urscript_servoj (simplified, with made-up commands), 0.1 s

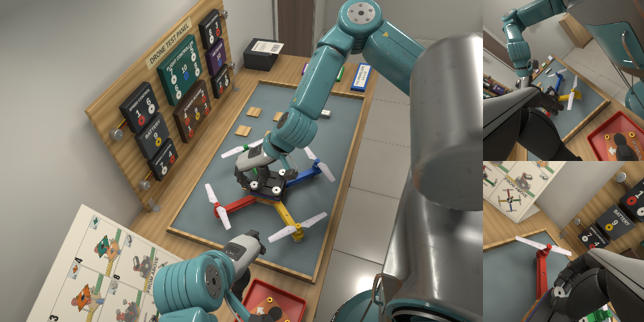R joints 128 26 -114 120 62 -63 90, 514 -52 100, -1 -1 -100, 97 26 -1, 14, tips 15 32 124, 24 60 125, 6 61 124. L joints 133 71 -104 128 124 -62 -32, 395 195 182, 0 0 -100, -8 100 0, 96, tips 15 12 123, 21 -104 125, 4 -106 125. Torso joints 168. Base. Camera 234 378 778, 38 -54 -75, -88 -47 -11
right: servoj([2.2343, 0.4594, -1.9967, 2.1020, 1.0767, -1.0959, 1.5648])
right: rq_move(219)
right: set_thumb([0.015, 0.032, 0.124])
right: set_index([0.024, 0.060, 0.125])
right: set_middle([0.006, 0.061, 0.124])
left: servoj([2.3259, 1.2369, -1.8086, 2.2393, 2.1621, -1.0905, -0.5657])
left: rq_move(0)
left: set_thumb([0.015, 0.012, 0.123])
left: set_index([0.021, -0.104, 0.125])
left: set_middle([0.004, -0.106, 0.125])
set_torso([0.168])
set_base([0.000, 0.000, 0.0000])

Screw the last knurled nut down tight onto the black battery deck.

right: servoj([2.2143, 0.2825, -1.9575, 2.0189, 1.1771, -1.4326, 2.0436])
right: rq_move(255)
right: set_thumb([0.017, 0.040, 0.121])
right: set_index([0.022, 0.055, 0.123])
right: set_middle([0.006, 0.058, 0.123])
left: servoj([2.3238, 1.2377, -1.8094, 2.2390, 2.1613, -1.0892, -0.5676])
left: set_index([0.021, -0.105, 0.124])
left: set_middle([0.004, -0.105, 0.125])
set_base([0.000, 0.000, 0.0001])
